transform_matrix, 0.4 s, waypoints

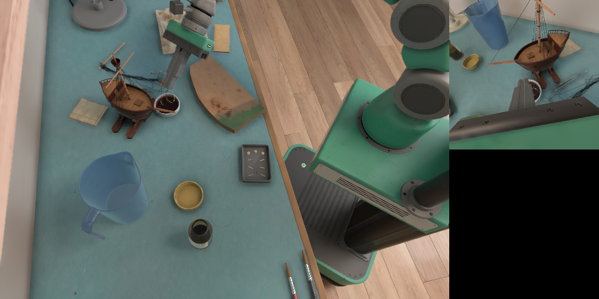R 593 198 90, 5 74 -67, 100 -6 0, 0. Camera 241 578 726, 19 -41 -89, -86 -51 5
matrix: 0.041 0.998 0.047 0.593 0.666 -0.062 0.744 0.198 0.745 0.001 -0.667 0.090; gripper: 0.000

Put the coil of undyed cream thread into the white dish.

matrix: 0.040 0.998 0.046 0.585 0.666 -0.061 0.743 0.211 0.745 0.000 -0.668 0.070
